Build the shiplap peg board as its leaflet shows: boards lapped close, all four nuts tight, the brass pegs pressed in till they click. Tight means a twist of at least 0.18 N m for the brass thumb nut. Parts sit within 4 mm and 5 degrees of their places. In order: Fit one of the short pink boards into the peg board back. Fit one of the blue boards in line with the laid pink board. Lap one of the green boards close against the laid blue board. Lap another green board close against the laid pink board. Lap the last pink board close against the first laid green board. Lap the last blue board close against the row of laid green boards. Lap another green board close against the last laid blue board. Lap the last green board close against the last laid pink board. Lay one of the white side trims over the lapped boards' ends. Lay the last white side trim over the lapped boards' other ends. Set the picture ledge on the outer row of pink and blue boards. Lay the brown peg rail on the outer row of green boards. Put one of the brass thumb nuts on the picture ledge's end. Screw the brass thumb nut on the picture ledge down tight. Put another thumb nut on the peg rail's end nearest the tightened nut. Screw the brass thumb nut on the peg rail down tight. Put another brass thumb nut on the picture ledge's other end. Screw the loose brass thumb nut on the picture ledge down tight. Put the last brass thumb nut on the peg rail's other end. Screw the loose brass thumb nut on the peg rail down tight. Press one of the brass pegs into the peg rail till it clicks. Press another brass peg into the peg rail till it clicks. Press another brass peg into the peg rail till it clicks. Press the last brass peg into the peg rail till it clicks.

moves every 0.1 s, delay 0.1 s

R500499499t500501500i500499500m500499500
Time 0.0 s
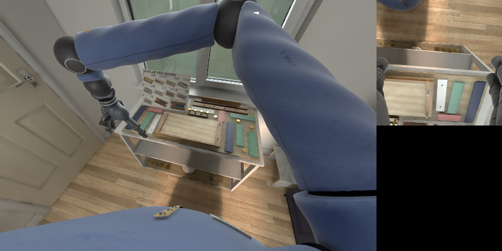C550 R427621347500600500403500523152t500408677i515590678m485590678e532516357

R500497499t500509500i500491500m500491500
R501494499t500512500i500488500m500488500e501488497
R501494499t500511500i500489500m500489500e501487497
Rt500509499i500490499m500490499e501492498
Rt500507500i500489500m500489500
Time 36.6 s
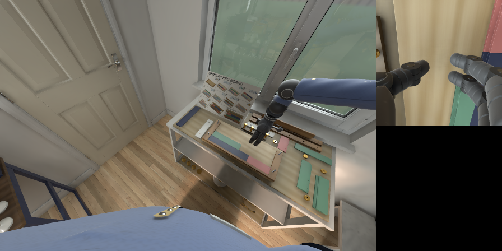C550 R613668365493599491440489421030t500473677i515526678m485526678e679536296

R561499487501500498500
R561499487501500498500
R561498488502500497500e515501464
R561498487e514500464
R561498487502500498500e511502468
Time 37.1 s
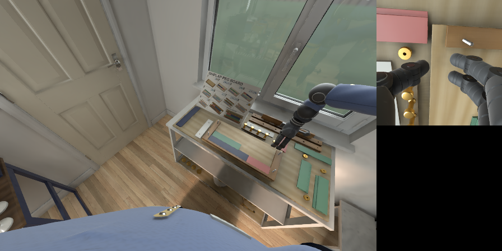C550 R645668359495600494440492420030t500473677i515526678m485525678e689537274

R561498487502500498500e510504469
R561498488502500497500e508504473
R561499487e507505475
R560498487502500498500e506505476
R558497488502501498500e505504479
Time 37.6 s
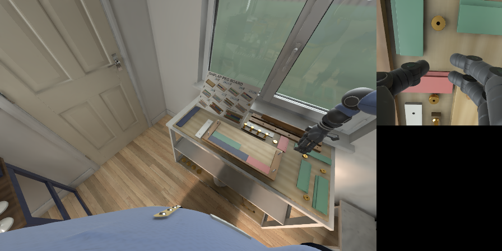C550 R678668353497600497440496420030t500473677i515526678m485525678e695538258

R552498489502501497500e503503486
R536503492e502505492
R521507496e501508498
R509505498e500507502
R502501499e500505502
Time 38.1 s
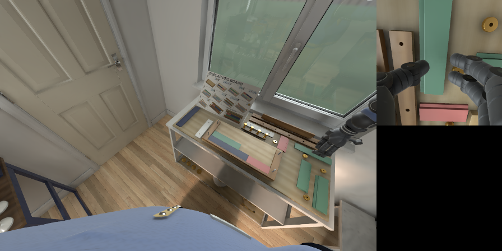C550 R701670349499600499439499420030t500473677i515526678m485525678e696539250

hold
hold
hold
hold
hold
R498498501
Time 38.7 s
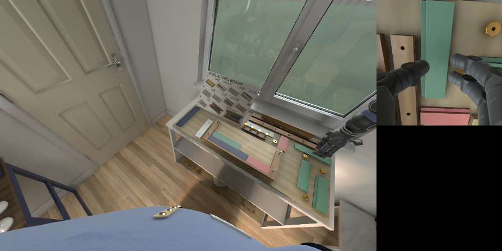C550 R702670348500600499439499420030t500473677i515526678m485525678e697540249

hold
hold
hold
R499506498
R500513498501499500500
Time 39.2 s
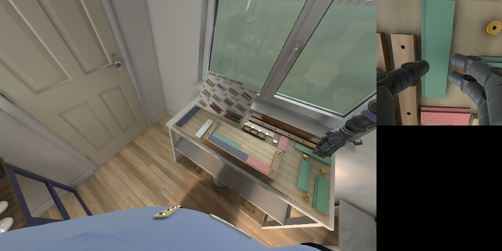C550 R702670349500600499439499420030t500473677i515526678m485525678e697540250

R500515498
R499512499
R498510499e500512503
R499507500t500505500i500495500m500495500e501513501
R499505499
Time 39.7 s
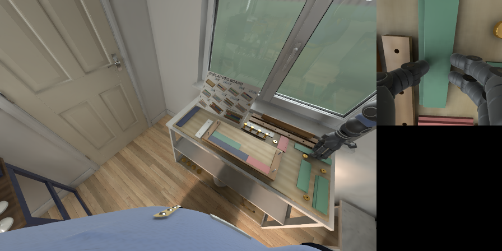C550 R702678348500600500440500420030t500473677i515525678m485525678e697544251

R499502499t500505500i500494500m500494500
Rt500505500i500494500m500494500
Rt500502500i500493499m500493499
Rt500501500i500493499m500493499
Ri500492499m500492499
R499502499
R499501499i500493499m500498499
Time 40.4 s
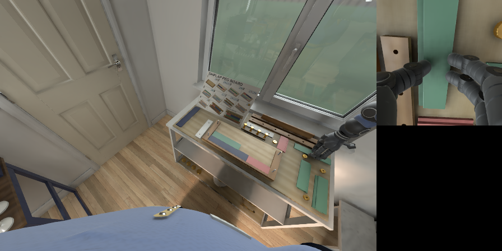C550 R703679349500600500440499420022t500476677i515521679m485520679e697546251

R500501500t500505498i500496498m500496498
R500499500t500509497i500494497m500494497
R499497500t500512496i500491497m500490497
R499494499t500512496i500490497
hold
R498495499
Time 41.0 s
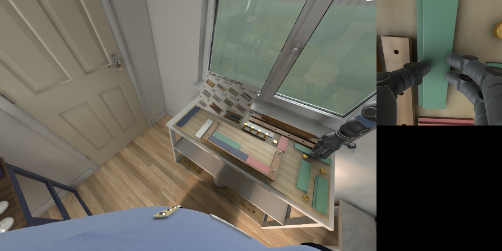C550 R702678348500600500440500420022t500476677i515520679m485520679e697546250

hold
hold
R499487500
R496474499
R487461499
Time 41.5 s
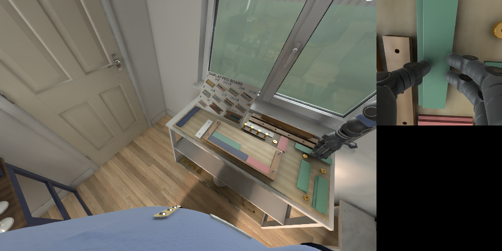C550 R702676348500600500440500420022t500476677i515520679m485520679e697545249

R475457498
R458465498e500490497
R445479498e499492503
R437490498e498496510
R435497498e498498513
